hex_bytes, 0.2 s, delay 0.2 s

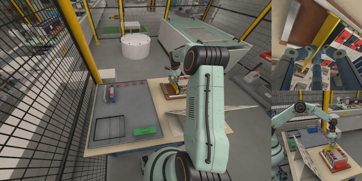R 346 577 580, 27 96 -5, 95 -26 15, 0, tips 0 -8 146, 5 4 145, -5 4 145. Base. Camera 705, 0 77 64, 100 0 0

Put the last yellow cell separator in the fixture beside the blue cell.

8197F484E800800800B9F800800800800800800800800800800800800
